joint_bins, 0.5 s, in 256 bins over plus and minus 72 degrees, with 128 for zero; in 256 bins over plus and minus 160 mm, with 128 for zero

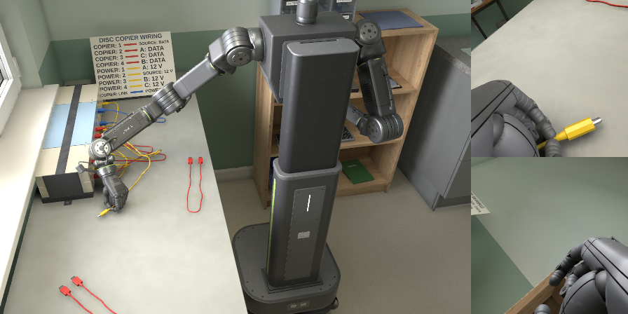R joints -45 8 -6 128 -53 23 41, 334 -104 936, 83 27 -49, 37 40 84, 13, tips 14 21 90, 14 57 91, 6 37 62, -9 34 55, -18 32 51. L joints 23 44 136 57 -90 -70 117, -131 669 802, -23 25 -94, 73 68 0, 0, tips 14 -30 91, 16 -42 92, 6 -37 61, -9 -34 54, -18 -33 49. Torso joints 784. Base. Camera -1160 466 1783, 77 -16 -62, -19 -98 1

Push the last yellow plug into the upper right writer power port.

128 128 128 128 128 128 128 42 128 128 128 128 128 128 128 128 128 128 128 128 128 128 128 136 129 125 139 126 127 119 0 127 132 131 127 124 131 128 128 125 128 128 127 128 128 127 128 128 128 128
